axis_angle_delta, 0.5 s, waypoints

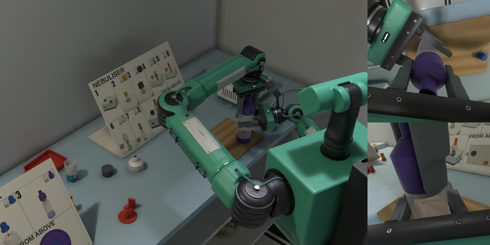R 568 -53 951, 42 90 -12, 91 -42 0, 51. L 558 -72 1006, -1 1 -100, -2 100 1, 51. Camera -721 915 2139, 70 -39 -60, -48 -88 2

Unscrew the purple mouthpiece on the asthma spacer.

right position: 0.2 -0.2 -0.1; rotation: 0.02 0.01 -1.00 6.2; gripper: 4.1
left position: 0.2 0.0 0.1; rotation: 0.00 -0.01 1.00 64.2; gripper: 4.1
